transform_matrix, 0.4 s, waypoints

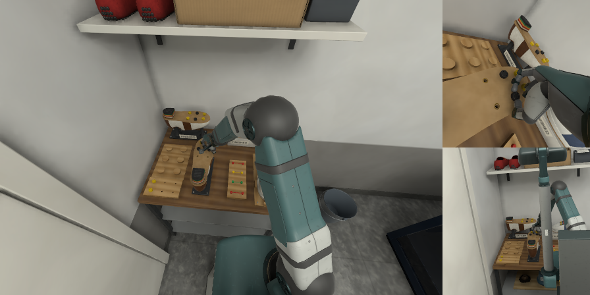R 565 289 126, 0 0 -100, 88 47 0, 2, tips 7 34 106, 28 57 107, 7 45 69. Base. Head 5 50. Camera 17 180 813, 64 6 -77, 9 -100 0
matrix: -0.475 0.880 -0.002 0.565 0.880 0.475 -0.002 0.289 -0.001 -0.003 -1.000 0.126; gripper: 0.002; thumb: 0.007 0.034 0.106; index: 0.028 0.057 0.107; middle: 0.007 0.045 0.069
base: 0.000 0.000 0.000
head: 0.088 0.874

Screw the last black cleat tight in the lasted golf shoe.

gripper: 0.000; thumb: 0.017 0.042 0.104; index: 0.022 0.050 0.103
head: 0.089 0.874
